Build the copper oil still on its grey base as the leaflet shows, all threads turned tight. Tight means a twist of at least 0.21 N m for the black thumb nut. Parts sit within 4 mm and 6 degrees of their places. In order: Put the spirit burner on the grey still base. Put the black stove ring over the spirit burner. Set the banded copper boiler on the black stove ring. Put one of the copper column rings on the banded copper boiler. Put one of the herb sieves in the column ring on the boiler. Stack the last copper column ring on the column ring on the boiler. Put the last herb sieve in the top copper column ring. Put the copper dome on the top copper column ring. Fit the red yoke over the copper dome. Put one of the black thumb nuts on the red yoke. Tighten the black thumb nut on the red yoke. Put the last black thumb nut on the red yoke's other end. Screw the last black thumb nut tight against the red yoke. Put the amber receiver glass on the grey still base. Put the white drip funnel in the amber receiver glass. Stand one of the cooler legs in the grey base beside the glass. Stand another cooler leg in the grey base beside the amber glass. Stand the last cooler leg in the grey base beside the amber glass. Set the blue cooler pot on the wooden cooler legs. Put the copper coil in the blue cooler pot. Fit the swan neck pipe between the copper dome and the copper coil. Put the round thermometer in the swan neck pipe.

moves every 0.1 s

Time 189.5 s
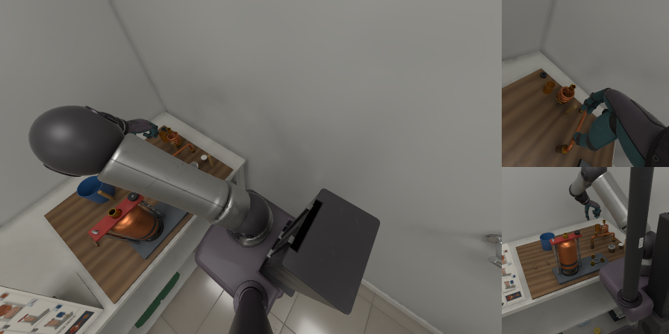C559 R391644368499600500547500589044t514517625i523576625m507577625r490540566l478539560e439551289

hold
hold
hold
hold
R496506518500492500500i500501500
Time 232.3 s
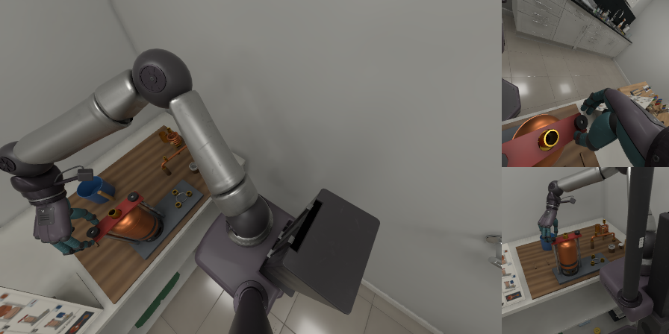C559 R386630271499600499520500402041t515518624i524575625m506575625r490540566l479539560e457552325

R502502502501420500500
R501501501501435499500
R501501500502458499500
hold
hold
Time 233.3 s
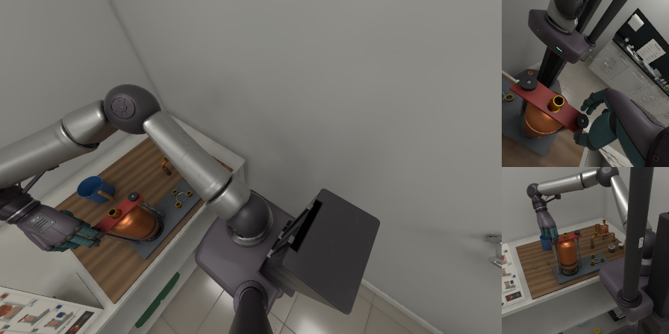C559 R386631272500600500584500446041t515518624i524575625m506575625r490540566l479539560e440564320

R502499500500502500500t499512500i500488500m500489500
R502499500500504500500t500512500
R502499501500505500500t500512500i500489500m500488500
R502499501500509500500t500499500i500499500m500495500
R501499501500525500500t501507498i499496499m500498499
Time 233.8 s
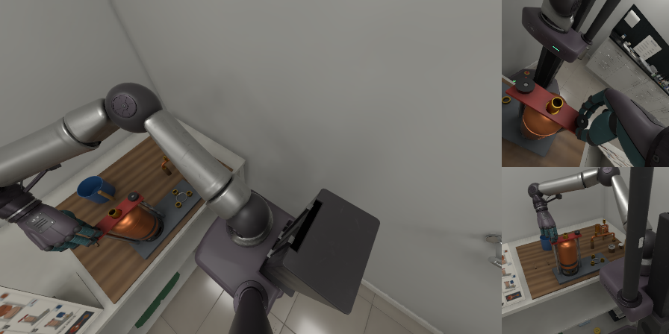C559 R387631272500600500580500440025t514525625i524565626m507564626r490540566l479539560e441563321

R501500501500545500500t503519494i498491497m499494496r500500497l500501498
R501499501500562500500t504529490i498487495m499489494l501500497
R502499500500570500500t504529490i498485495m499488495r500500497l501500497
R502498500500573500500i498484495m500487495r500500497l501500498
R502498500499574500500r500500497l501500498
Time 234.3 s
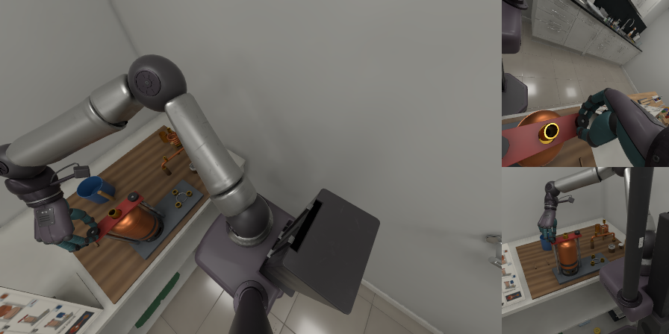C559 R386631272500600501512501401021t513528624i525564625m506564625r490540562l479539556e457553325

R502498500499575500500t505529489r500500497l500500498
R502499500499575501500i497486495r500500497l500500498
R502499500500575501500
R502499500500573501500r500501498l500501498
R502499501500563501500
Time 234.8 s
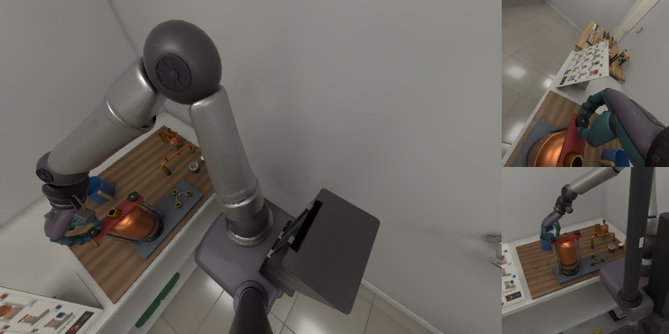C559 R386631272501600500424501435021t513528624i525564626m507564625r490540558l479540553e478535309

R502499501500552501500
R502499500500544501500t506528490i497485495r500501498l500501499
R502499500500539501500
R502499500500536501500
R502499499500534501500r499502499l500501499
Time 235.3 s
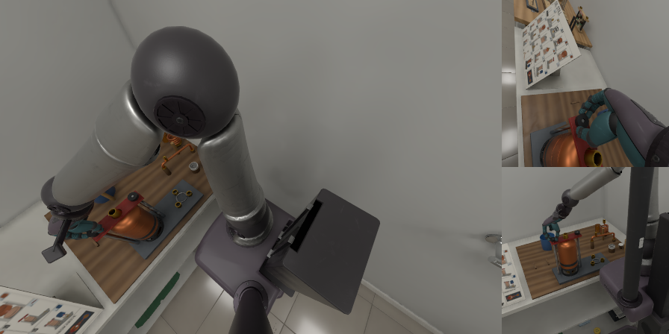C559 R386631272500600500401500488021t515528624i525564626m507564625r490541556l478541551e485529288

R502499499500533500500
R502499499500532500500
R502499499500535500500
R502499500501540500500
R502499500501545501500
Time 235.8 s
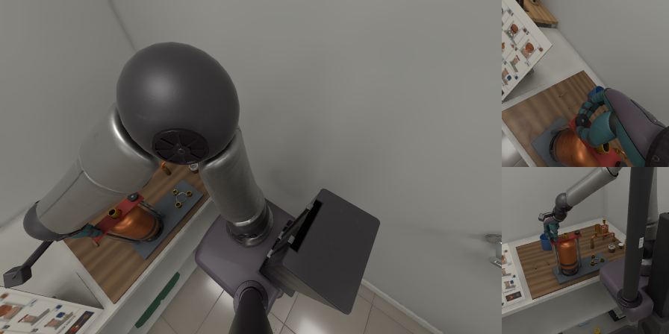C559 R386631272501600499406501534021t515528624i525564626m507564625r490543556l478542551e485528280

R501498500501553501500
R501498500501561501500
R501499500501568500500
R501499500501572500500
R501499500501573499500
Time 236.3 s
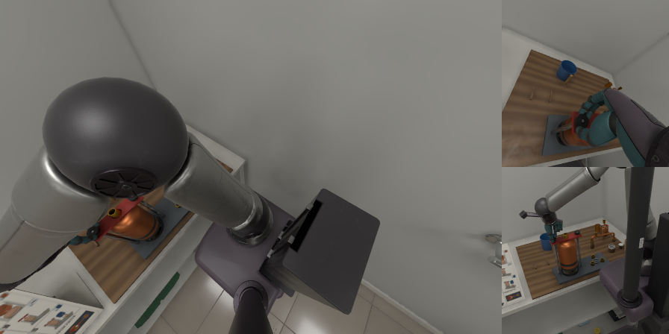C559 R386631273499600499462501593021t515528624i524564626m507564625r490543556l478542551e473531274

R501498500501574499500
R501498500501574499500
R501499500501574499500
R501499500501574499500
R501498500500574499500
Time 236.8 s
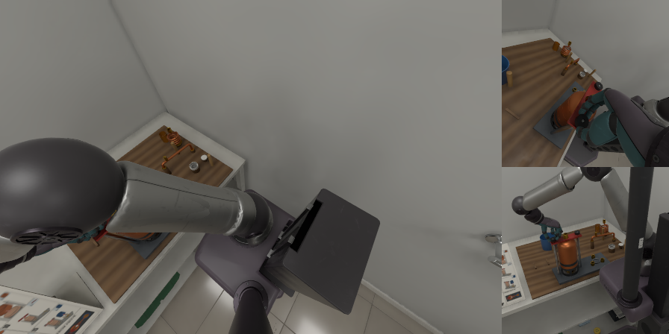C559 R386631273499600500556501583021t515528624i524564626m507564625r490543556l478542551e454541266

R501498500500562499500
R501498500500541499500
R501498500500521499500
hold
hold
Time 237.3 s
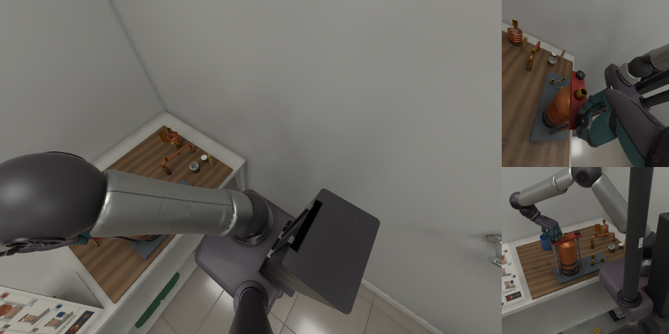C559 R386631272500600500587500549021t514528624i524564626m507564625r490543556l478542551e445547266

hold
hold
R502498500500498500500t503515496i498492497m499493497
R502498500500497500500t500499500i500499500m500499500
R502498500500495500500t500498500i500502500m500502500
R501499500499491500500t500497500i500504500m501504500
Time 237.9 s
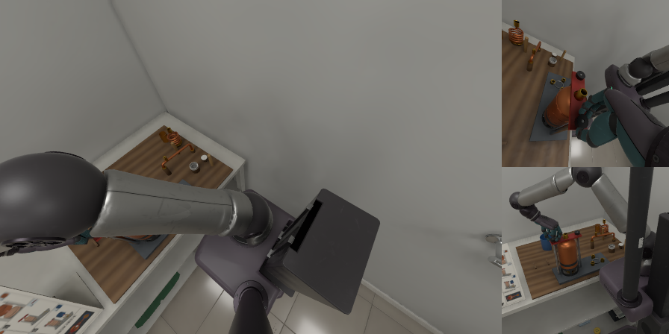C559 R387631272500600500586500551025t514525625i525565626m506565625r490543556l478542551e445547266

R501499500499474500500t500492500i500511500m500511500r500499502l500499501
R501500500500454500500i499510500r501497503l501497503
R502499500500437500500t501495500i499505500m500505500r500498506l500499504
R502499500500429501500t501499500r500499504l501499503e542473508
R502498500500426500500r500500503l501499505
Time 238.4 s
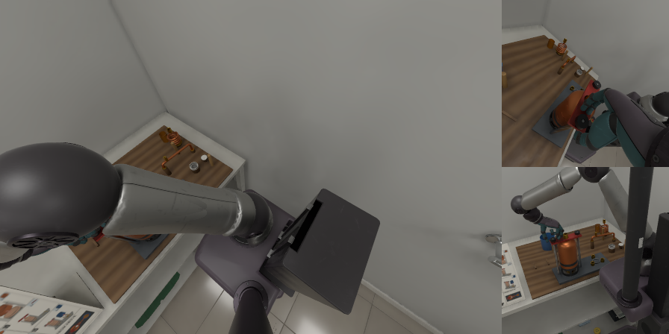C559 R386631273500600499545501589042t515518625i524575626m507575625r490540561l478540555e454541266

R502499500501425501500r500500502
R501499499501424501500r500500502l500500504
R502499499501424501500r500500502l500500502
R502499499501424500500r500500502
R503499499500426500500r500500502
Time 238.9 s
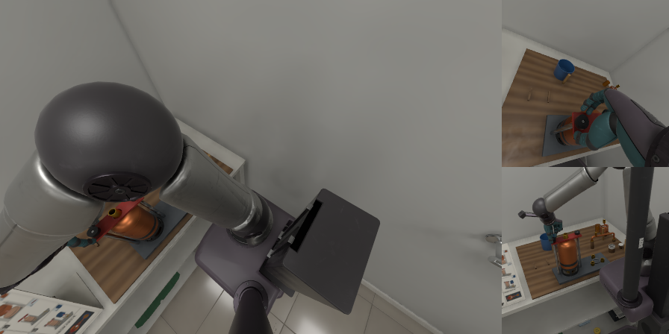C559 R386631272500600500448501586042t515518625i524575626m507575625r490540565l479539560e474531274

R503499500500434501500
R502499500500443501500
R502499501500451501500
R501498501500456501500e512498517
R500498502500461501500
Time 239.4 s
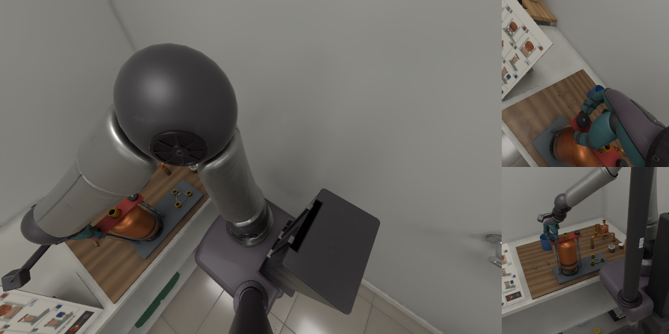C559 R387631272502600500403502524042t515518625i524575626m507575625r490540566l479539560e485528280

R500498502500464502500
R500499502500467502500
R500499501500469501500e496503530
R500498501499477501500
hold
